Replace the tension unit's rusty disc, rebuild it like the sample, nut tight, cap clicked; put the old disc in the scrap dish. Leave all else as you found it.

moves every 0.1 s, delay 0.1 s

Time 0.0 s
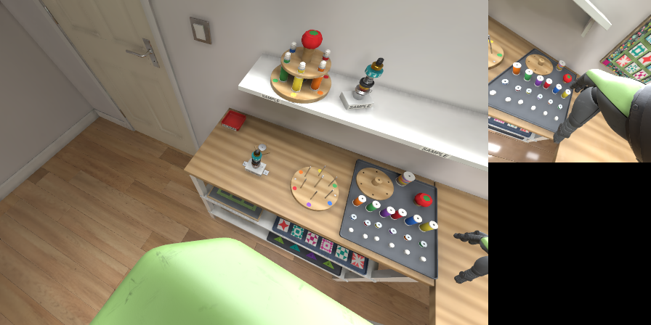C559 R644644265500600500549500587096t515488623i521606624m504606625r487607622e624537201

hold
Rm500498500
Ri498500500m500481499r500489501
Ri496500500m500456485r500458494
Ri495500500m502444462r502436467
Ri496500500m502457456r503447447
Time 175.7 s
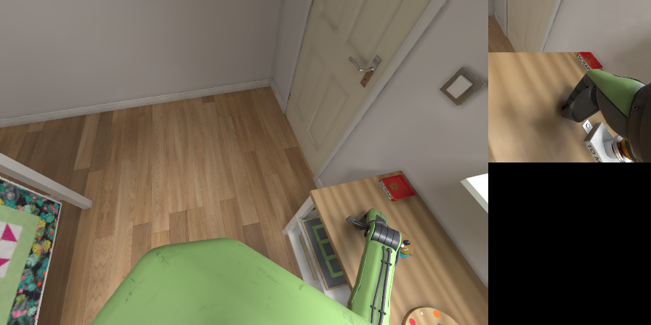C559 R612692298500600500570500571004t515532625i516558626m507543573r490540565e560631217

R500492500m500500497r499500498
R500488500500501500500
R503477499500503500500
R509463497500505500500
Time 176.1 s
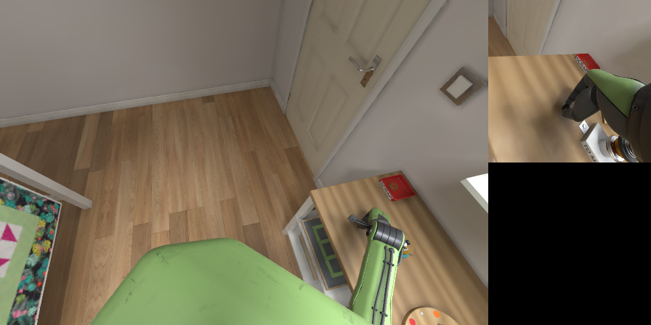C559 R613688297500600500571500570003t515533625i516558627m507543570r490540563e560631216

R517458491500510500500i501494498r500501499
R522459483500514500500
R522463474499516500500
R518466468499517500500
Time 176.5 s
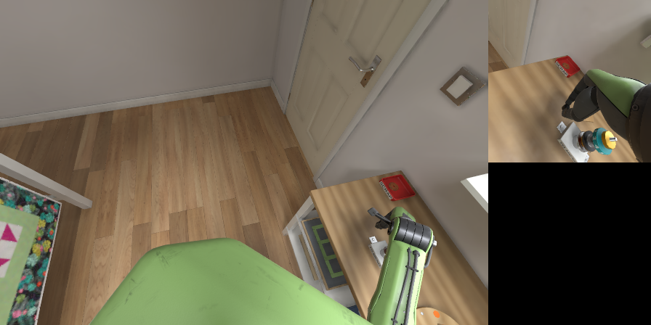C559 R620670292500600501582500558003t515533625i516557626m507543570r490541562e566630212

R512469466500518500500
R507472465500518500500
R503478469500516500500
R501484474499513500500
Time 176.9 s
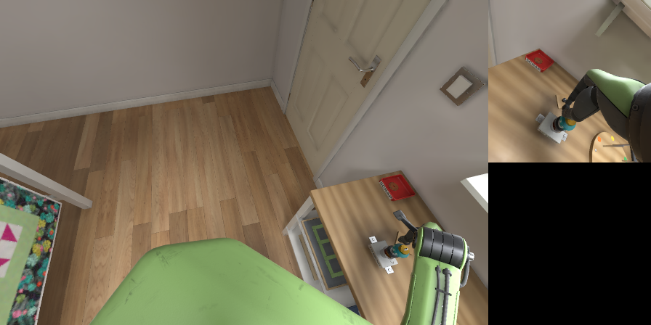C559 R625657277500600501594500534003t515533625i516557626m507543570r490541562e575625201

R500495484499507500500
R500505494
R500508499500499500500
hold
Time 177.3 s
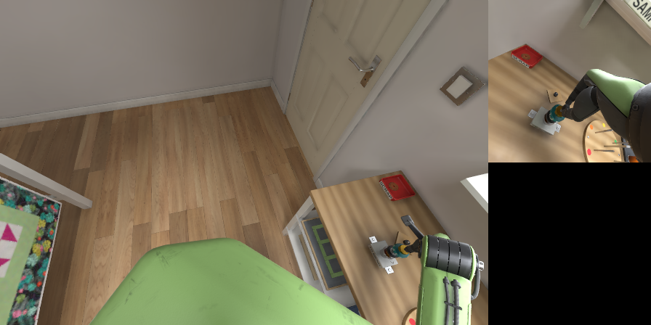C559 R625656271500600500597500525003t515533625i516557626m507543570r490541562e578622196

hold
hold
R501500500
R502500499499501500500
R501501499
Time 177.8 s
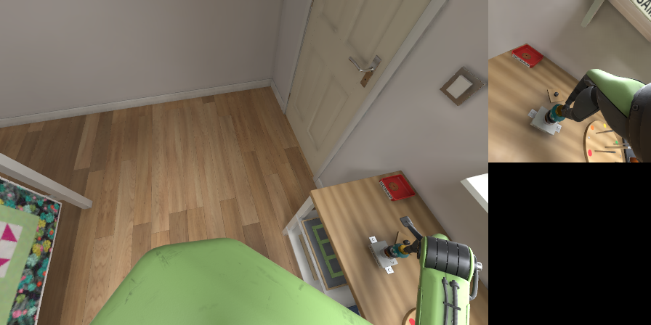C559 R625657271500600500597500526003t515533625i516557626m507543570r490541562e578622195

R500502500500500500500
R500503501500499500500
R500503500500499500500
R500504500500499500500
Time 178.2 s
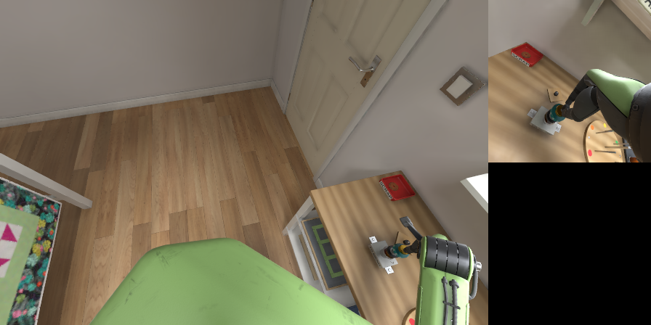C559 R626658271500600500597500526003t515533625i516557626m507543570r490541562e578623195

R500504500500499500500
R499504500500499500500
R499503500500499500500
hold
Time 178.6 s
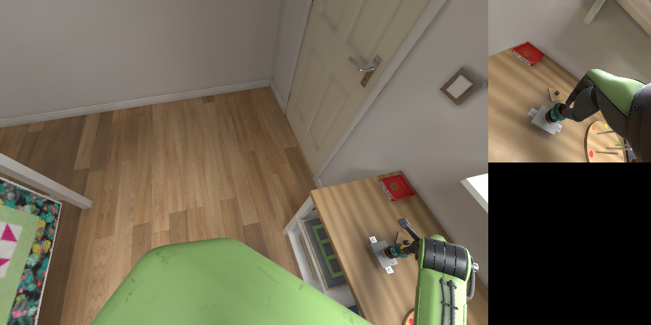C559 R626659271500600500596500528003t515533625i516557626m507543570r490541562e577623195

hold
Rt501510497i501492497
Rt502522492i503480492m500500499
Rt504535483i507467482m500500498r500500498
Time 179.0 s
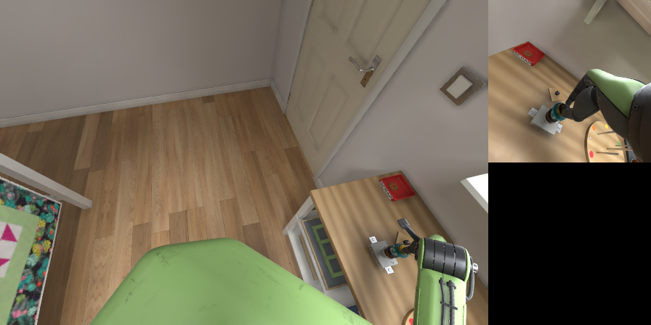C559 R626660271500600500596500528002t515533625i516557626m507543570r490541562e577623195

Rt505541478i509461476m500500497r500501497
Ri509461475m500500497
Rm500500497r500501497
R501501500i509460475m500500497
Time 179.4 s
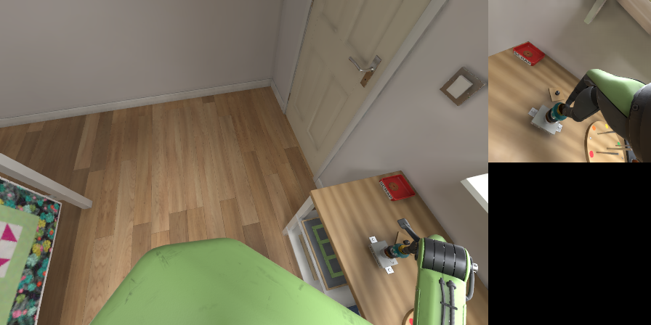C559 R626659271500600500596500528000t515535624i516557626m507544567r490542559e577623195

Rr500501498
R501502500
R501503500m500501498r500501499
R501504499
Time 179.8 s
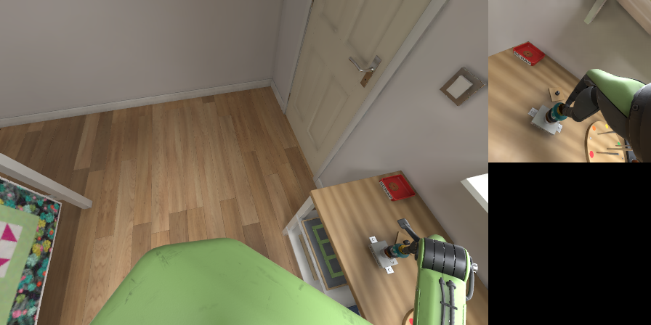C559 R626660271500600500596500528000t515535624i516557626m507544564r490543557e577623195

R502505499500499500500
R502506499
R502507498
hold
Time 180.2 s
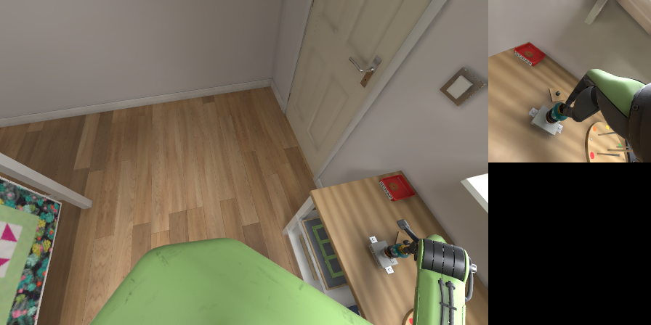C559 R626660272500600500596499529001t514535624i516557626m507545563r489544556e577623195

R502506498
hold
Rt509539478
hold
R502507498
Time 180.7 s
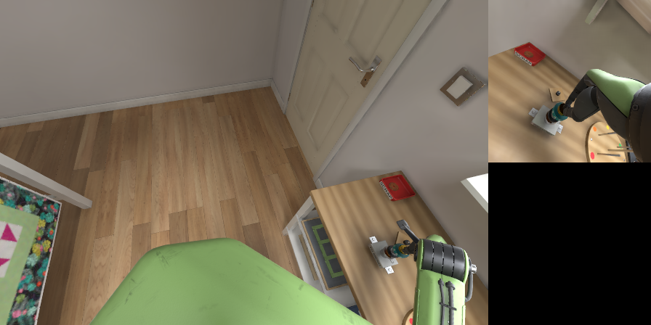C559 R626660272500600501596499529001t514535624i516557626m507545563r489544556e577623194

R503508498
R503510498
R503510498
Rt505539479
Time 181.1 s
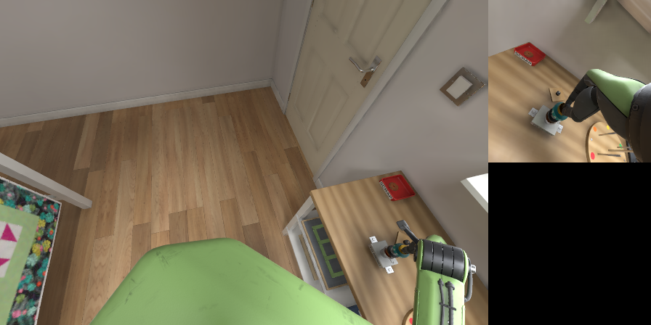C559 R627661272501600501596499529001t516535624i516556626m507545563r489544556e578623195

hold
hold
R504512497499500501500
R504514497
